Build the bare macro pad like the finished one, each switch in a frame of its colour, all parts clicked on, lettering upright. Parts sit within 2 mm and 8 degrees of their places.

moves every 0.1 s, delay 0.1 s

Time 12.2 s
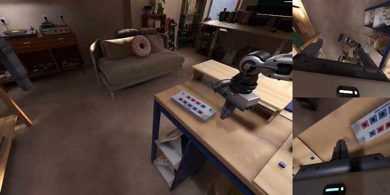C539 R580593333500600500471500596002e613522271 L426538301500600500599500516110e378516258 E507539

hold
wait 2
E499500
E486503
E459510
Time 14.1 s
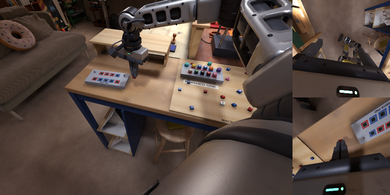C549 R490590360500600500415500552002e556518335 L397535234500600500563500578110e389512170 E466549

R492500503500511500500
R487500504500517500500
R484500505500521500500
R481500506500525500500
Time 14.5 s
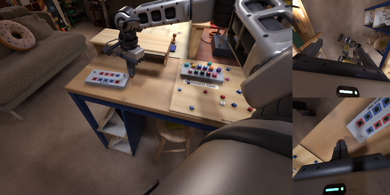C549 R486590361500600500426500567002e553519336 L397535234500600500563500578110e389512170 E466549

R479500506500529500500
R478501506500530500500
R478502507501530500500
R479504507501531500500
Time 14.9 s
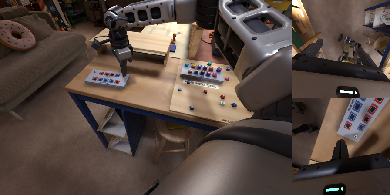C549 R477590364500600500461500592002e543519336 L397535234500600500563500578110e389512170 E466549

R480507506500530500500
R483510506500528501500
R486512505500525501500e481504497
R492511503500519500500e488502497
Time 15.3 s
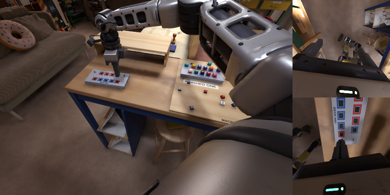C549 R469593367500600500504500600002e533522335 L397535234500600500563500578110e389512170 E466549

R496507501501513500500e494502499
R499504500500507500500
R500502500
hold
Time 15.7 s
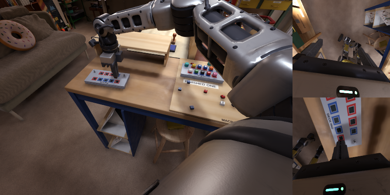C549 R467596367500600500520500598002e529523334 L397535234500600500563500578110e389512170 E466549

hold
R500507499501499500500
R500513499
R500513499
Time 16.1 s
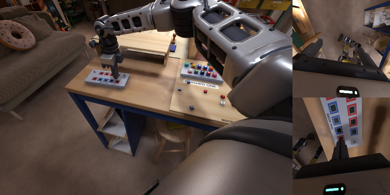C549 R467598367500600500520500598002e529523334 L397535234500600500563500578110e389512170 E466549

R500509500
R500507500
R500508500
R500510500
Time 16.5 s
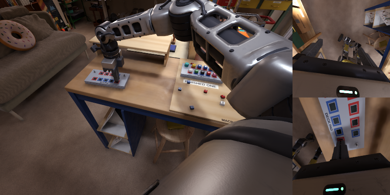C549 R467602367500600500519500598002e529526334 L397535234500600500563500578110e389512170 E466549

R500511500
R500514500
R500516500
R500516500
